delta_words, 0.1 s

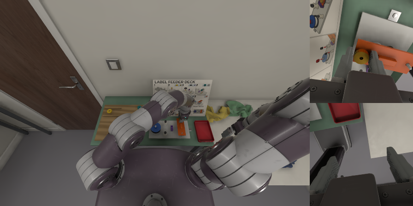R 404 583 202, 0 100 0, 100 0 0, 94. L 187 764 393, 0 100 0, 10 0 -100, 32. Base. Head 0 55. Camera 1694, 0 82 57, 100 0 0

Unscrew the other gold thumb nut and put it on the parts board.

L left 1 cw 24 B500500500 E500500
